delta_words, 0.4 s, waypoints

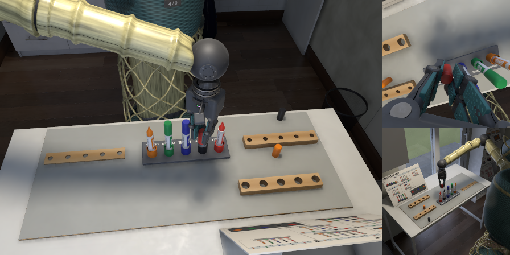R 44 613 516, 0 100 0, -87 0 48, 19. Camera 781, 2 76 65, 100 -2 0

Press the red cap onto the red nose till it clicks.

R right 52 up 40 away 48 ccw 26 close 19
